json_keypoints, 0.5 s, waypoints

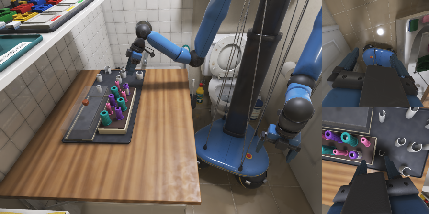R 331 -616 142, 31 -33 -89, -72 -69 0, 54. L 510 150 55, 0 0 -100, 0 -100 0, 94. Camera 1078 -10 683, -66 -37 -66, -46 89 -4
{"right": {"points": [293.5, -577.1, 249.0, 357.8, -590.5, 141.9, 304.3, -641.8, 141.8]}, "left": {"points": [510.0, 149.7, 174.9, 509.9, 92.7, 54.9, 509.9, 206.7, 54.9]}}

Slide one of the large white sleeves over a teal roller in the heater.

{"right": {"points": [141.4, -628.8, 194.9, 210.9, -615.8, 91.1, 183.9, -684.9, 90.8]}, "left": {"points": [510.5, 149.8, 174.6, 510.5, 92.8, 54.6, 510.4, 206.8, 54.6]}}
